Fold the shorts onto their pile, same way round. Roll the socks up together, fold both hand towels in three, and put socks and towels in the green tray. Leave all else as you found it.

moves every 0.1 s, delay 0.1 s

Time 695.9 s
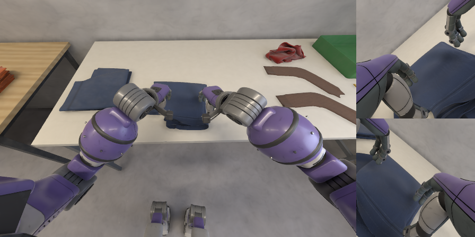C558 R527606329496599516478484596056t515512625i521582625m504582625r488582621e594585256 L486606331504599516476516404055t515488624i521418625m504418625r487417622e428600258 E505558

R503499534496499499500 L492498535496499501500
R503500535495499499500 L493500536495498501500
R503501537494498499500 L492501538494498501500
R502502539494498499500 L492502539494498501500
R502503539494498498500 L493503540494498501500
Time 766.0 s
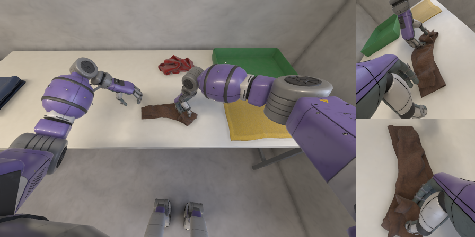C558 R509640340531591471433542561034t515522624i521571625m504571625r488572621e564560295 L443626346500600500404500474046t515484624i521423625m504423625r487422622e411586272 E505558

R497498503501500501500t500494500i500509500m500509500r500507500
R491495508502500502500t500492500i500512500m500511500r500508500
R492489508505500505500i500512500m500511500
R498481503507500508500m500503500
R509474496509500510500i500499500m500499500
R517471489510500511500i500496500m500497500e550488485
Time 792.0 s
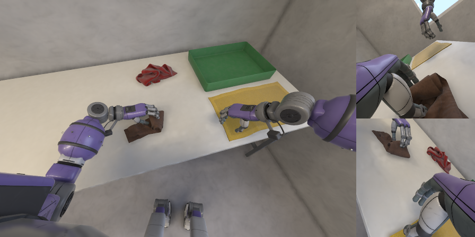C558 R554621312500600500423500564051t515514624i521580625m504580625r488580621e621545248 L468636328545588515416548473050t515487624i521420625m505423625r488426622e417601246 E505558

L497500499495500513500i500502500
L496500499495500513500
L496500499496500513500
L498501499498500508500
hold
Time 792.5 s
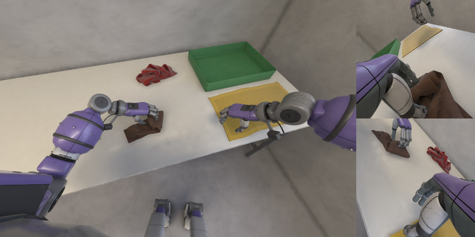C558 R554621312500600500423500564051t515514624i521580625m504580625r488580621e621545248 L465637328522597507408523470049t515485624i521422625m504421625r488421622e412597249 E505558

L500500500
hold
hold
L500498500499500502500
L501494500498500504500
L502489501498500507500
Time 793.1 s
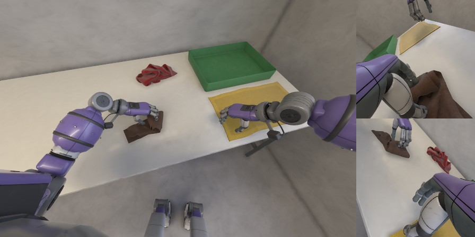C558 R554621312500600500423500564051t515514624i521580625m504580625r488580621e621545248 L465636327518598506407519469049t515485624i521422625m504421625r488421622e411596250 E505558

L503486501497500510500
L505485501496500512500
L507486502496500513500
L513487504496500513500
L519488506496500513500
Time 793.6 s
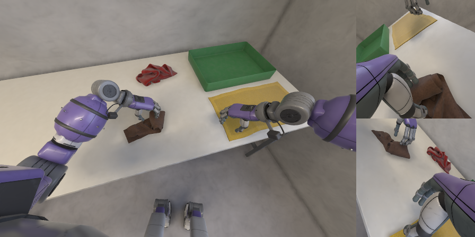C558 R554621312500600500423500564051t515514624i521580625m504580625r488580621e621545249 L468629328495600499405495469049t515485624i521422625m504421625r488421622e412593261 E505558

L519491506496500510500
L515494505497500507500
L509497503499500504500
hold
hold
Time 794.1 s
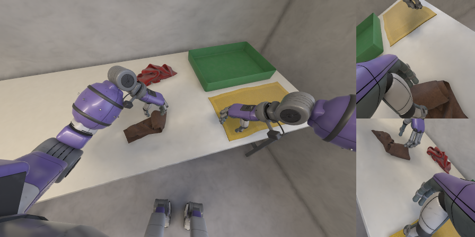C558 R554621312500600500423500564051t515514624i521580625m504580625r488580621e621545248 L474626330483598495407483469049t515485624i521422625m504421625r488421622e418592269 E505558

hold
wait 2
L504502501499503502500t500505500i500494500m500495500r500494500
L509506501499506504500t500507500i500492500m500493500r500493500
L514510502499508505500
L516513502498508505500r500497500
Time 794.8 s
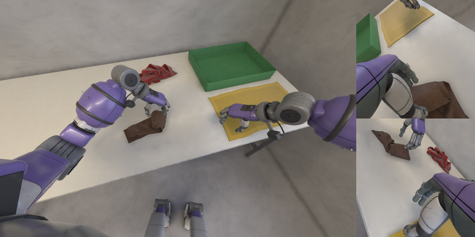C558 R554621312500600500423500564051t515514624i521580625m504580625r488580621e621545248 L475627331481598495406480473056t515489625i521417625m504417625r488417622e420592271 E505558

L512516501499507504500
L507518501500504502500
L502519500500502501500
L501519500
L501517500
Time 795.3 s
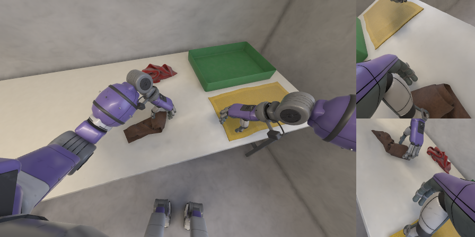C558 R554621312500600500423500564051t515514624i521580625m504580625r488580621e621545248 L480635331474597495405474483063t515492624i521414625m504414625r488414622e426592274 E505558

L500513500
hold
hold
hold
L498501499500500499500t500497500i500504500m500503500r500503500
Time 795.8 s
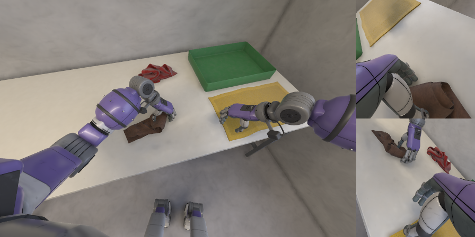C558 R554621312500600500423500564051t515514624i521580625m504580625r488580621e621545248 L480640331474597496405474483063t515492624i521414625m504414625r488414622e426593273 E505558

L496501499501500497500t500495500i500506500m500505500r500505500
L494501499501500496500t500495500m500505500
L494501500501500496500t500495500i500505500m500505500r500505500
L495501499500500497500t500496500i500505500m500505500r500505500
L495501499500500497500t500496500i500505500m500505500r500505500
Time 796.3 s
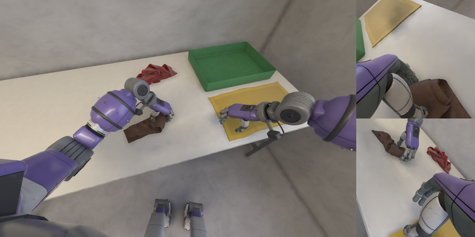C558 R554621312500600500423500564051t515514624i521580625m504580625r488580621e621545248 L478641331480598497404480483049t515486624i521422625m504421625r488421622e423594271 E505558

L495501499501500496500t500496500i500505500m500505500r500505500
L495501499501500496500t500496500i500504500m500505500r500505500
L495501499500500497500t500496500i500504500m500505500r500505500
L495502499500500497500t500496500i500504500m500505500r500505500
L494502499501500496500t500497500i500504500m500505500r500505500
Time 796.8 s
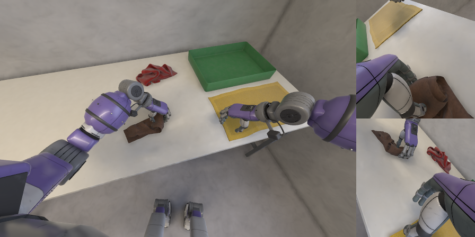C558 R554621312500600500423500564051t515514624i521580625m504580625r488580621e621545248 L476641330486599498403486483036t515479624i521428625m504429625r488428622e421594268 E505558

L494502499501500496500t500497500i500504500m500505500r500505500
Lt500497500i500504500m500505500r500506500
Lt500497500i500504500m500506499r500506500
Li500504500m500506499r500506500
Lt500497501i500505500m500505500r500506500
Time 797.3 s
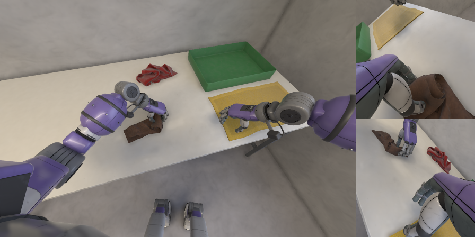C558 R554621312500600500423500564051t515514624i521580625m504580625r488580621e621545249 L475641330490599499402490483025t515475624i521434625m504436625r488436622e419594267 E505558

Li500505500m500505500r500506500
Lt500496500i500505500m500505500r500506500
Lt500494500i500505500m500506500r500506500
Lt500493500i500506500m500506500r500506499
Lt500498500i500506500m500506500r500506499
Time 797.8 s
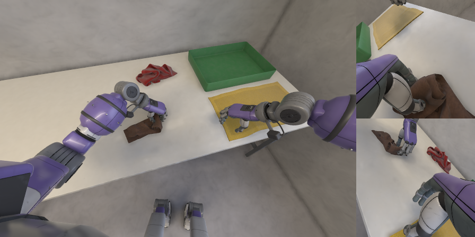C558 R554621312500600500423500564051t515514624i521580625m504580625r488580621e621545249 L474641330489599499402489483018t516474625i521439626m504441626r488444622e419594267 E505558

Li500507499m500507499r500506500
Li500508499m500508499r500505500
Li500508499m500508499r500505500
Lm500507499
Li500507498
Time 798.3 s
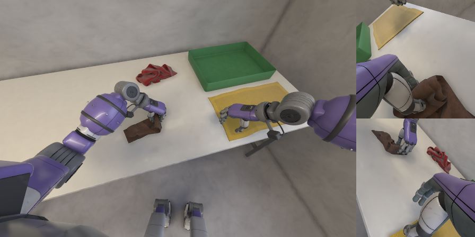C558 R554621312500600500423500564051t515514624i521580625m504580625r488580621e621545249 L475641330490599499402490483014t516476625i521446626m503448627r487451622e419594267 E505558

Lt499491499i500504499m501504498
L498502499500499499500t501477494i499510496m501507496
L498499499500499496500t503462486i498519491m502511493e500503494
L497494499501499493500t505452477i498526486m502516491
L497489498501498490500t505455478
L495486498502497488500i497524487m499515492
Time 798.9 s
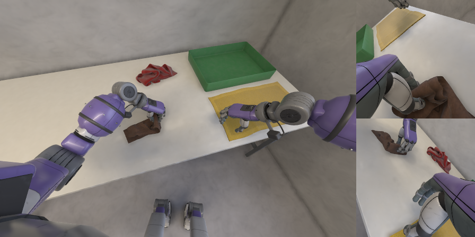C558 R554621312500600500423500564051t515514624i521580625m504580625r488580621e621545248 L474639330495600499402495482007t516472625i521449625m507451626r487452622e418595265 E505558

L494487498503496486500t505456478i497525487
L493488497503496485500t505455478i497526486
L492491497503496486500i497527486
L491494497504495486500
L490496496504495486500t505455478
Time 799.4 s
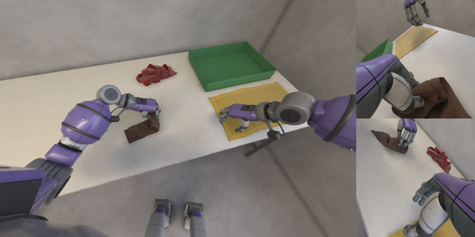C558 R554621312500600500423500564051t515514624i521580625m504580625r488580621e621545249 L472633329519598505405520475006t516470625i522448626m503450627r487452622e413596256 E505558

L489496495504495486500i496528485
L488497495504494486500
L487499494504494486500t505455477i496529485
L487501494505495487500
L487503494505496486500
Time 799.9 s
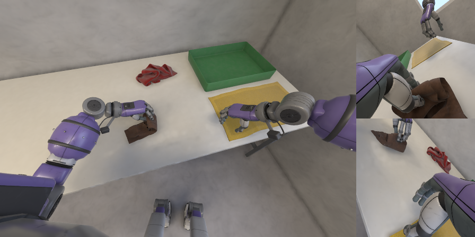C558 R554621312500600500423500564051t515514624i521580625m504580625r488580621e621545248 L467630327542589516416545469005t516469625i522448626m503450627r487452622e412598243 E505558

L487505494506496486500
L486507494506496487500
L486509494505496488500
L488510495505496489500
L491508496504497491500
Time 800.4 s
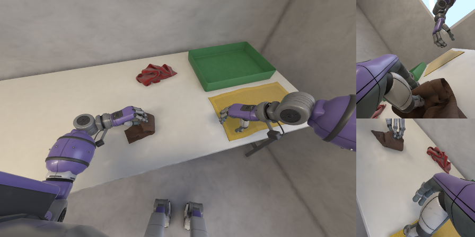C558 R554621312500600500423500564051t515514624i521580625m504580625r488580621e621545249 L459633324562573529434569469005t515469625i522448626m503450627r487452622e418603234 E505558

L494505497503499494500
L497503499
L499501500
hold
hold
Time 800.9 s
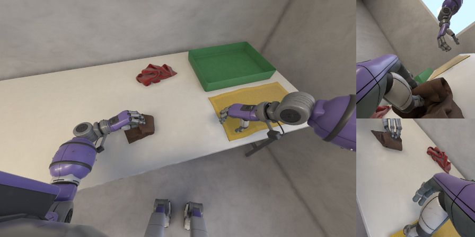C558 R554621312500600500423500564051t515514624i521580625m504580625r488580621e621545248 L457635323567567533440574471005t515469625i522448626m503450627r487452622e420604234 E505558

L499500500497500505500
L498500499495500510500t504463483i497521490m502510493r500496500
L498499499494500513500t501487495i499500498m501489499r499485501
L498500499493500513500t500511499i499477500m500473500r499475501
L497499499494499513500t500519500i499474499m500476499r500475499
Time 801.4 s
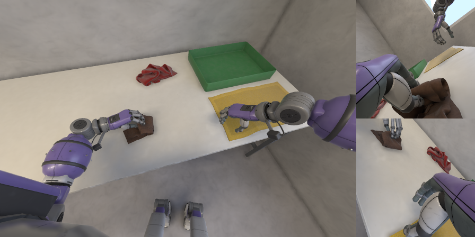C558 R554621312500600500423500564051t515514624i521580625m504580625r488580621e621545249 L456635323554580526428560465013t515468623i521442626m504438627r486438623e414601233 E505558

L497499499494500512500t500523501i499475498m500483498r501484498
L497499498494500512500t500514500i500487498m500491498r501490498
L497500498494500513500t500504500i500496500m500496499
L497500498494500513500t500499500i500501501
L497500499494500513500
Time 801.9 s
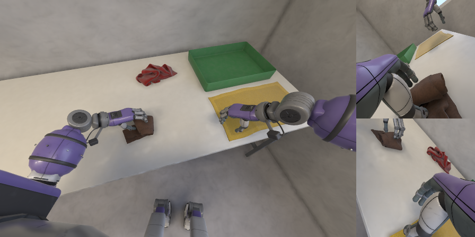C558 R554621312500600500423500564051t515514624i521580625m504580625r488580621e621545249 L454635321534593517417538459054t515488624i521418625m504420625r487420621e406596234 E505558

L497500499494500513500i500501500
L497500499494500511500
L497500499496500507500
hold
hold
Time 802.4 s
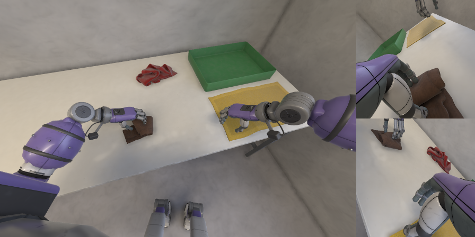C558 R554621312500600500423500564051t515514624i521580625m504580625r488580621e621545248 L452636320518598509412521457053t515487624i521419625m504420625r487419621e402592237 E505558

hold
L501497500499500502500
L502493500498500505500
L503488501496500508500
L503485502495500511500
L505484503494500512500
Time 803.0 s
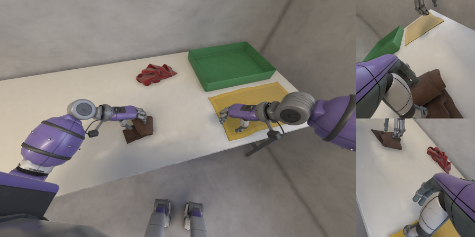C558 R554621312500600500423500564051t515514624i521580625m504580625r488580621e621545249 L452632321510599505411511456053t515487624i521419625m504420625r487419621e401590242 E505558

L508486504494500512500
L514488506494500512500
L518490508494500511500
L517492508496500508500
L513494507497500506500
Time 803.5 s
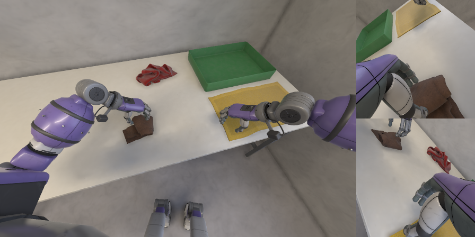C558 R554621312500600500423500564051t515514624i521580625m504580625r488580621e621545249 L458626323489599494411487456053t515487624i521419625m504420625r487419621e405589257 E505558

L508497504
hold
L500500500500500500500
hold
hold
L502504499499502501500t500505500i500495500m500495500r500495500
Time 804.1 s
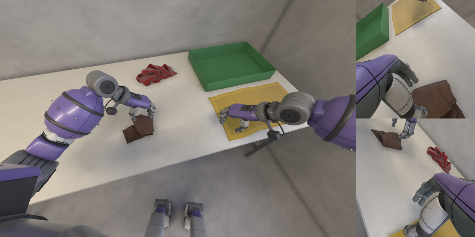C558 R554621312500600500423500564051t515514624i521580625m504580625r488580621e621545249 L460625325484598492412483456053t515487624i521419625m504420625r487419621e407589260 E505558

L504508499499503503500t500510500i500490500m500490500r500489500
L506512499499504504500m500490500
L506516500498505504500
L504519500498504503500
L502519500
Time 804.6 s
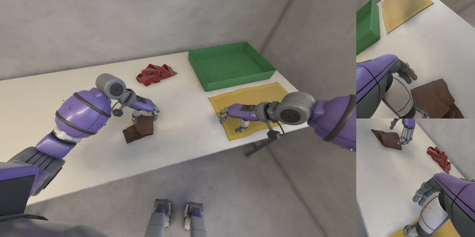C558 R554621312500600500423500564051t515514624i521580625m504580625r488580621e621545248 L462632324478597491410476463072t515497624i521410625m504409625r487409621e410591262 E505558

L500519500
L500519499
L500516499
L500511500
L500505501
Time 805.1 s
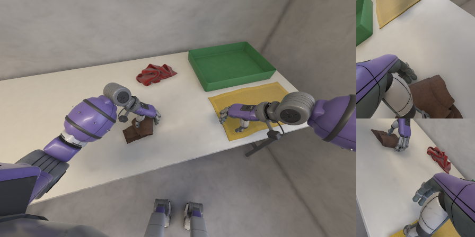C558 R554621312500600500423500564051t515514624i521580625m504580625r488580621e621545249 L462640324478597491410476463073t515497624i521410625m504409625r487408621e411592261 E505558

hold
hold
L499501499501500499500t500498500i500501500m500502500r500502500
L497501498501500498500t500495500i500505500m500505500r500506500
L495501498501500498500t500495500
L495500498501500498500t500495500i500505500m500505500r500506500
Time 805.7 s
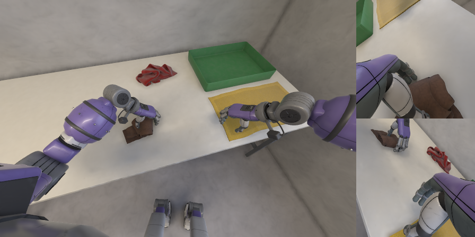C558 R554621312500600500423500564051t515514624i521580625m504580625r488580621e621545249 L462641324479597492410478463070t515496624i521411625m504411625r487411621e411593260 E505558

L495500498501500498500t500495500i500505500m500505500r500505500
L496500499501500497500t500495500i500505500m500505500r500505500
L496501499501500497500t500495500i500505500m500505500r500505500
L496501498501500498500t500496500i500505500m500505500r500505500
L495501498501500498500t500496500i500505500m500505500r500505500
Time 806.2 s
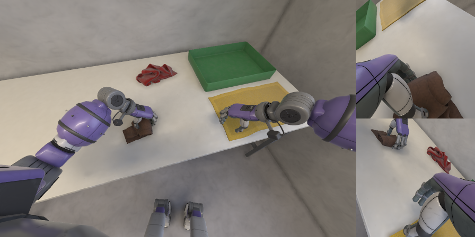C558 R554621312500600500423500564051t515514624i521580625m504580625r488580621e621545249 L460641323484598493409482463055t515489624i521419625m504419625r487419621e408592257 E505558

L495501498501500497500t500496500i500505500m500505500r500505500
L495501498501500497500t500496500i500505500m500505500r500505500
L496501498501500497500t500496500i500505500m500505500r500505500
L496502498501500498500t500496500i500505500m500505500r500504500
L496502498501500498500t500496500i500505500m500505500r500504500
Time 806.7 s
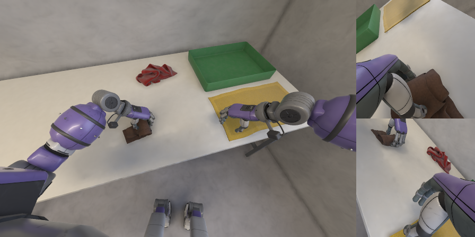C558 R554621312500600500423500564051t515514624i521580625m504580625r488580621e621545249 L457641322489599496408488463041t515483624i521427626m504427625r487427621e405591253 E505558

L497501499t500496500i500506500m500505500r500504500
Lt500496500i500506500m500505500r500504500
Lt500496500i500506500m500505500r500504500
Lt500496500i500507500m500505500r500504500
Lt500495500i500507500m500505500r500504500
